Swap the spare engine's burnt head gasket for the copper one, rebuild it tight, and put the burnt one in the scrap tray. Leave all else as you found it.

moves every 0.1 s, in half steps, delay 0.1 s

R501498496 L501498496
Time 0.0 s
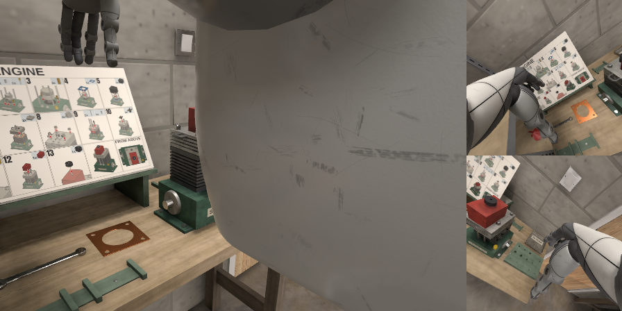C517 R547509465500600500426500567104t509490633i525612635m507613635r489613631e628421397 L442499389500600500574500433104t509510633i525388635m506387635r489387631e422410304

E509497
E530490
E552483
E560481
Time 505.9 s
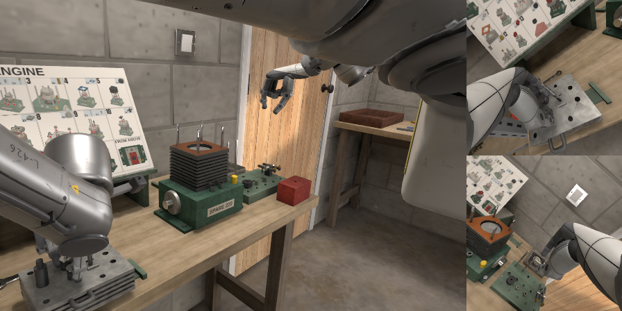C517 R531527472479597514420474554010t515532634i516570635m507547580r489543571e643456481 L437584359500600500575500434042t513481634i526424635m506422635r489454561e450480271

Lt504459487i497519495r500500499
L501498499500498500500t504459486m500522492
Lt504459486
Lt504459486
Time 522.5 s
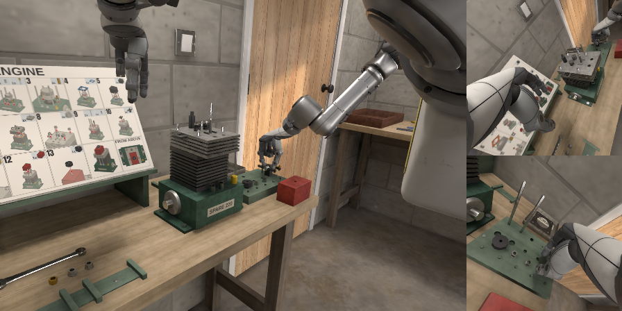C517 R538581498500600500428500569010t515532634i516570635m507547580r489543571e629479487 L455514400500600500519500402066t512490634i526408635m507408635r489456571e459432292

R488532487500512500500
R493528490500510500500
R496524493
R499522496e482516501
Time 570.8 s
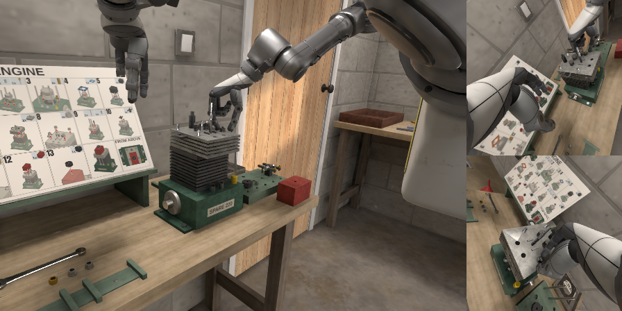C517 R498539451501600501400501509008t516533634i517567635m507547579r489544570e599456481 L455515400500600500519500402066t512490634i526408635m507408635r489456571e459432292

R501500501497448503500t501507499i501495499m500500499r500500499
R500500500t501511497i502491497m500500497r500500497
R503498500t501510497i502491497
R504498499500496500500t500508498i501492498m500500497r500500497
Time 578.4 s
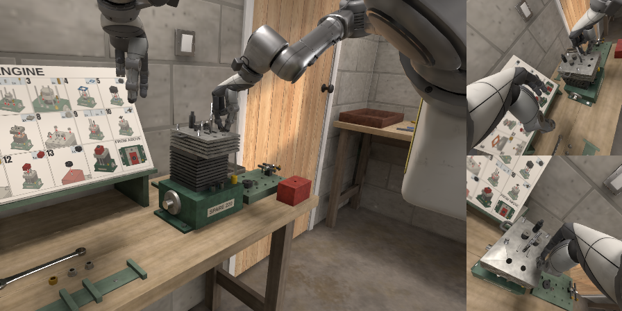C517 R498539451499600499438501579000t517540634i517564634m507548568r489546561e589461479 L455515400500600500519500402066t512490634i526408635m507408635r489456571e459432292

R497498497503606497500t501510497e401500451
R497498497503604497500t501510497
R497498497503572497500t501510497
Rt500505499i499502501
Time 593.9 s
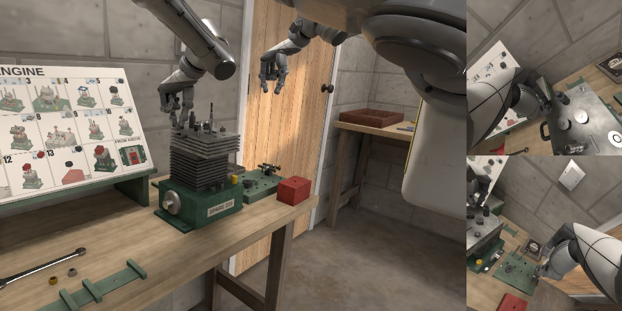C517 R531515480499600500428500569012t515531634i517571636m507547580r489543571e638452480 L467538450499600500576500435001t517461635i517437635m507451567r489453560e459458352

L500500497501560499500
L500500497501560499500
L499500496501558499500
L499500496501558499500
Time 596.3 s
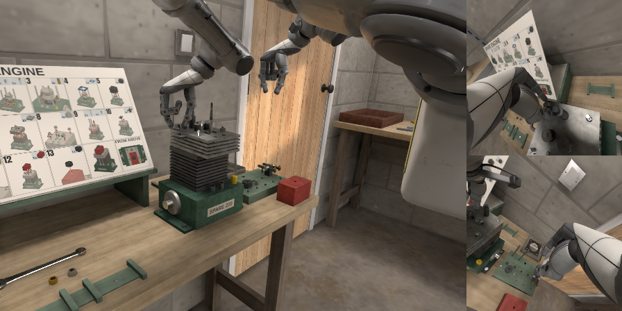C517 R531515480500600500428500569012t515531634i517570635m507547580r489543571e638452480 L467539450501600501600499504008t516466634i516432636m507454579r489457571e469460368

L500498494497498500500t501495500i501505500
Lt500499500i500501500
L502498496500502500500t500495498i500505498m500500499
L502500496500524500500t501491497i501509497m500500497r500499497e492494488
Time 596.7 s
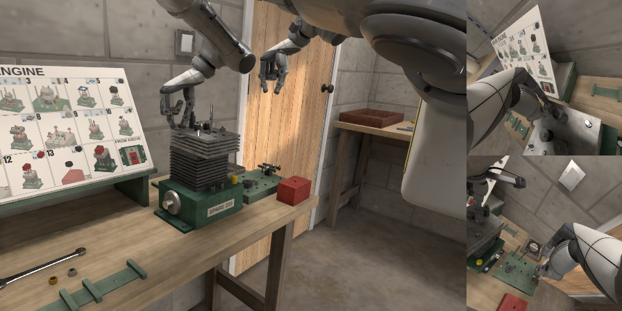C517 R531515480500600500428500569012t515531634i517570635m507547580r489543571e638452480 L467538450500600500600500510002t516463635i517436636m507453580r489457571e470461369

L500500497500562500500t501489496i502511496m500500496r500500497
L499498496500592500500t501490497i502511496r500500497
L500498494501604499500t501489497i502511496m500500497r500500497e446498422
L500498497501606499500t501489497m500500497r500500497
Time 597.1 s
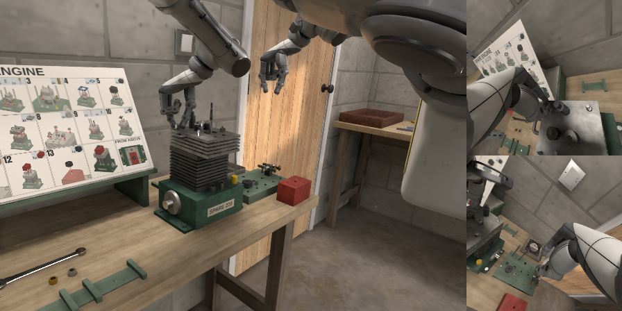C517 R531515480499600500428500569012t515531634i517570635m507547580r489543571e638452480 L467539450500600499596500471001t516462634i517437635m507453576r489457568e464459361

L502498496501606499500t501489497m500500497r500499497e454506422
L500498494501604499500t501489497m500500497r500499497
L499498496503602497500t501489497m500500497r500499497e479494451
L499498496502596496500t500490497m500500497r500499497
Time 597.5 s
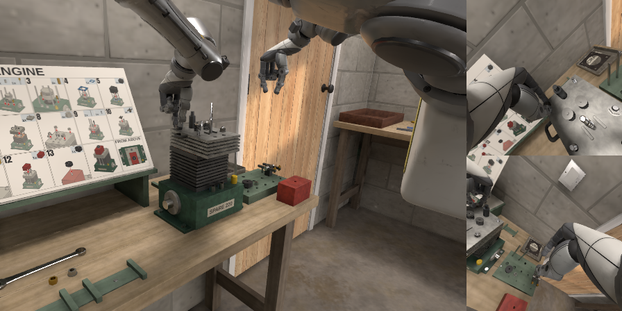C517 R531515480500600500428500569012t515531634i517570635m507547580r489543571e638452480 L467539450499600499549499413000t517461634i517437635m507453573r489456564e455458346

L499496496503582497500e513462502
L499496499501568499500t500493498i501510497m500499498r500499499e511480512
L500496500501558499500t500495498i501507498e491532503
L501496499501534499500t500498499i500502499m499500500
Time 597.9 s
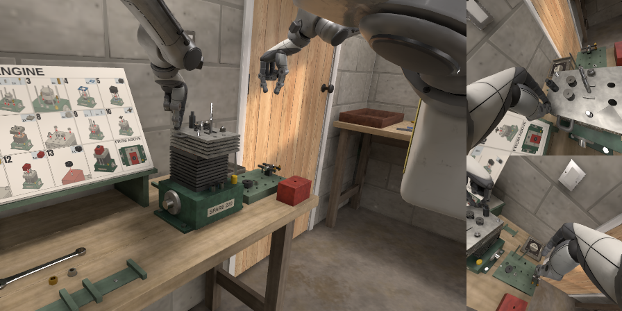C517 R531515480500600500428500569012t515531634i517570635m507547580r489543571e638452480 L467539450499600499490499401000t517458633i518440634m507453570r489454561e456453344

L499498496501506499500t500499500i500499500m500501501r500501500
L500498497500474500500i500499500
L502498496500450500500t500499500i500499500e503492500
L504498496500440500500t500499499e486534491
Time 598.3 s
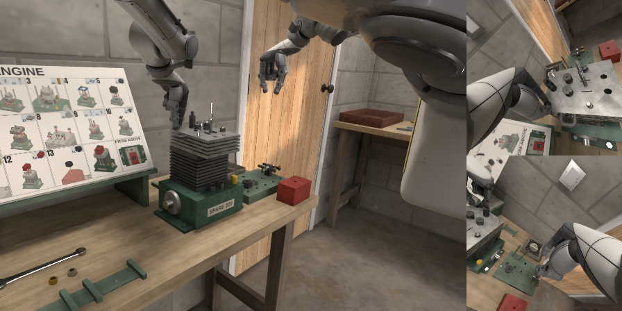C517 R531515480500600500428500569012t515531634i517570635m507547580r489543571e638452480 L467539450500600500487500401000t517461634i517437635m507453570r489455561e455454343

L503500497500426500500t500500499i500499500e482556495
L499500499501408499500t500500499i500499499
L499500499503398500500t500500499
L501498499501396501500e528506562
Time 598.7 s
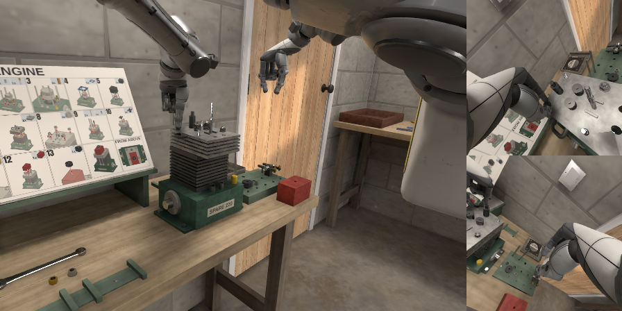C517 R531515480500600500428500569012t515531634i517570635m507547580r489543571e638452480 L467539450501600499536499407003t516463634i517434635m507453570r489455561e453461343

L503498500500394503500
L501498499497394503500t500498499i500501500
L503498497497394500500e557506589
L502498496497394500500t499502500i499497501m500500503r500500503e565502590
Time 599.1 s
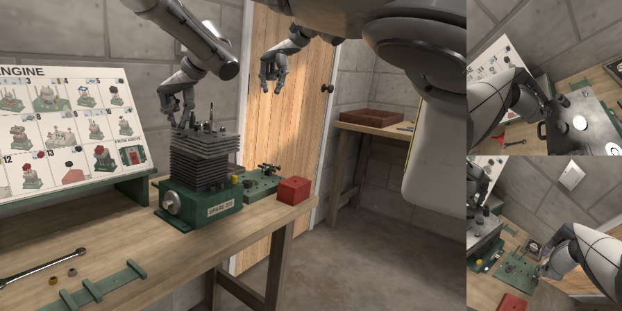C517 R532515480500600500428500569012t515531634i517570635m507547580r489543571e638452480 L467539450501600501590500457004t516464633i517435634m507453570r489455561e460463357

L502498496497424503500t499503501i499499501m499500510r500501511e555498569
Li500502501
hold
L500500494497496500500i501505500
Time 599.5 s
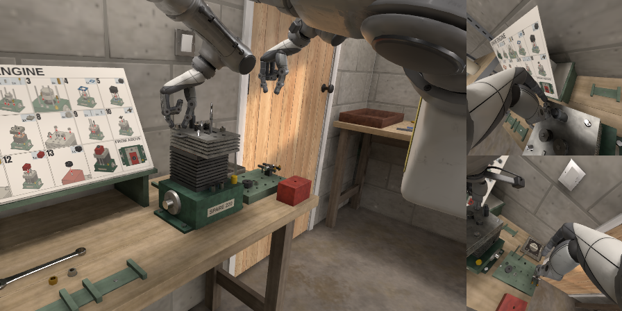C517 R531515480500600500428500569012t515531634i517570635m507547580r489543571e638452480 L467539450500600501600500509007t516467634i517434636m507454578r489456570e469462369

L502498496500498500500i501506500
L503498497500504500500t500499500i500503500
L501500499500532500500t500495499i500505498r500500499
L500500497500572500500t501490498i501509496m500500497r500500497e463494452
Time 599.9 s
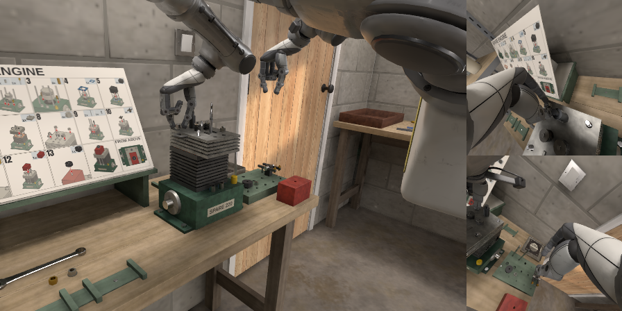C517 R531515480500600500428500569012t515531634i517570635m507547580r489543571e638452480 L467538450500600500600500509006t516467634i517437637m506453580r489456572e469462369

L500498494500596500500t501489497i502513495
L502496493501604499500t501490497i502511496m500500497r500500497e447498421
L500498494500606497500t501490497i502511496m500500497r500500497
L500498494501606499500t501491497m500500497r500500497e458506427
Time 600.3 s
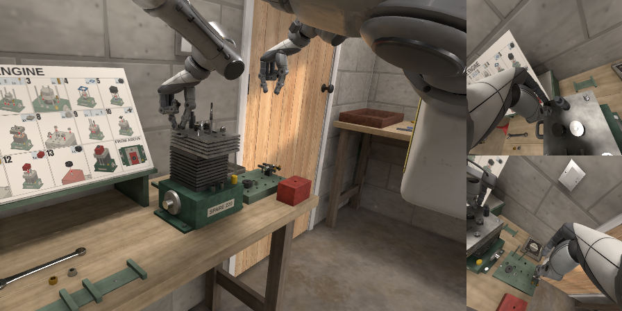C517 R531515480500600500428500569012t515531634i517570635m507547580r489543571e638452480 L467539451499600499586500450002t516463634i517438635m506453577r489456568e460460356

L500496494501580499500t501491497m500500497r500499497
L497496494503538497500t500492498m500500497r500499497
L499496496t500493498m500500497r500499497
Lt500492498m500500497r500499497
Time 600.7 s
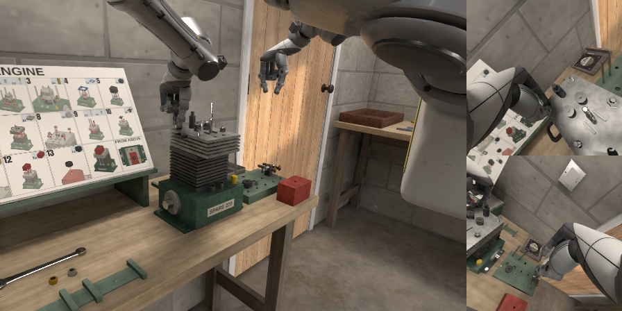C517 R531515480500600500428500569012t515531634i517570635m507547580r489543571e638452480 L467539450500600499547500412000t517462633i518439635m506453573r489455564e454460346

Lt500492498m500500497r500499497
L499498496500524500500t500492498m500500497r500499498
L500500494500564500500t500492497m500499498
L500500494500584500500t500492497m500499498e505468490
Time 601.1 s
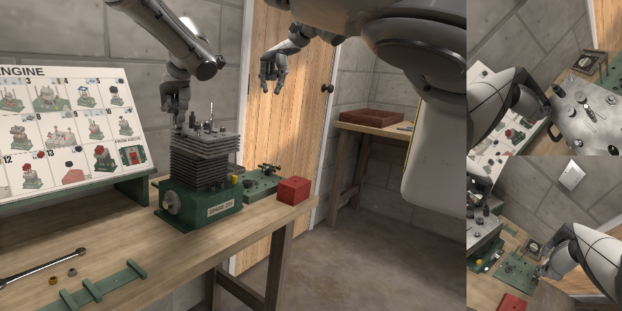C517 R531515480500600500428500569012t515531634i517570635m507547580r489543571e638452480 L467539450500600500541500409001t516463634i517438635m507452569r489454560e454461344

L497498494501578499500t500492498
L497496497501568499500t500495499e505494509
L497496497501554499500t500497499i501505498e491536503
L499498496t500499499i500501500
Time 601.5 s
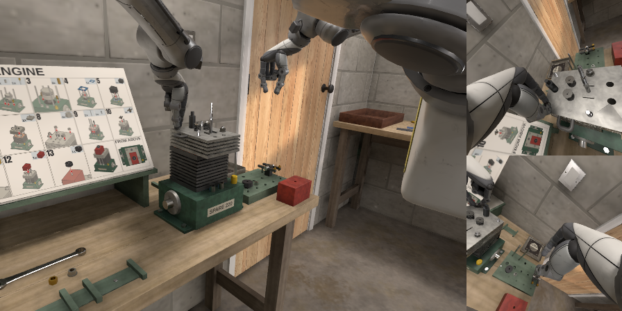C517 R532515480500600500428500569012t515531634i517570635m507547580r489543571e638452480 L467539450500600500487500401000t517460633i518440634m507451567r489454560e455456343

L499498496500494500500t500499499i500499500
L499498496500462500500e504488504
L502500496500442500500t500499499i500500499e493516496
L502500496500428500500t500500499e485548493
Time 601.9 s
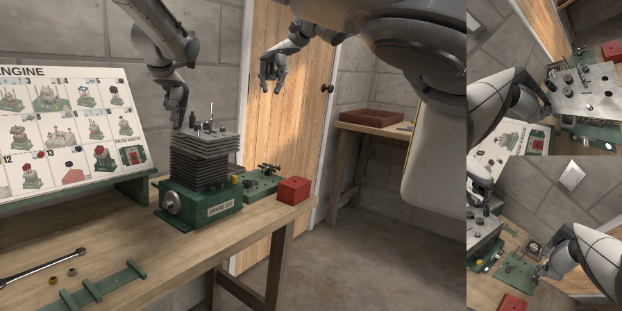C517 R531515480500600500428500569012t515531634i517570635m507547580r489543571e638452480 L467539450500600500487500401002t517462633i518437635m507451567r489454560e454457342

L500500497500412500500i500501499
L499498499501400501500
L500498497501396501500
L503498497501394501500i500502499
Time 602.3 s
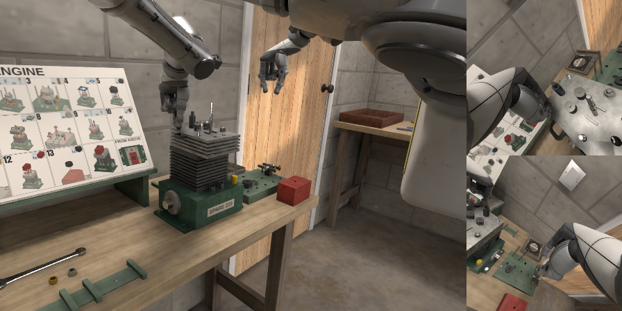C517 R531515480500600500428500569012t515531634i517570635m507547580r489543571e638452480 L467539450501600499546499411004t516464632i517436635m507451567r489454560e453464344

L501498499499394501500t500498500i500503499e544502582
L501498499499394501500
L503498497497396503500t499503501i499498500m500502513r501503511e564498594
L503498497497410503500t500497500i500501500m500502511r501503510e561494580
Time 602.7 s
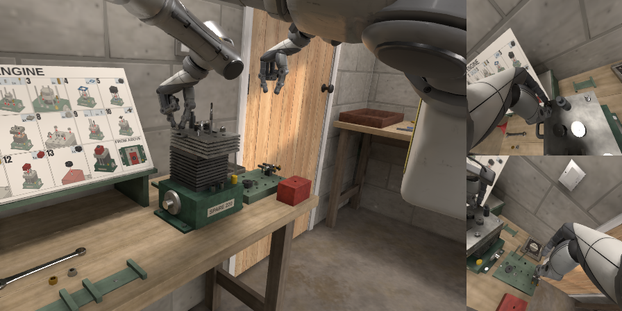C517 R531515480500600500428500569012t515531634i517570635m507547580r489543571e638452480 L467539450501600501595499468004t516465633i517437634m507451567r489454560e460466359

L502498496497450503500t500493498i501506498m500500504r500501504
Lt500492498i501508498m500500497r500500497
L500498494497496500500t500494499i501508498
Lt499498500i500504500m500500497r500500497
